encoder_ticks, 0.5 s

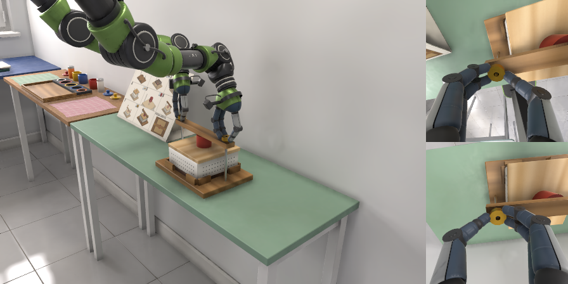R joints -16 32 50 -36 -93 -73, 630 -124 182, 0 5 -100, -1 100 5, 21, tips 0 -20 145, 12 17 146, -12 19 146. L joints -4 33 50 36 -93 74, 628 121 180, 1 5 -100, -33 -94 -5, 20, tips 0 19 144, 12 -19 146, -12 -16 146. Torso joints 823. Base. Camera -99 -971 631, 57 72 -39, 79 -62 1
1865,2416,2623,1638,986,1216,21,0,-20,145,12,17,146,-12,19,146,1998,2418,2618,2455,989,2888,20,0,19,144,12,-19,146,-12,-16,146,823,0,0,2048

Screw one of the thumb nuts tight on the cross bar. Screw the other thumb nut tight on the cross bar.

1860,2389,2680,1616,1022,1114,27,0,-24,145,12,21,146,-12,23,146,2003,2390,2677,2478,1024,2982,27,0,24,145,12,-23,146,-12,-20,146,824,0,0,2048
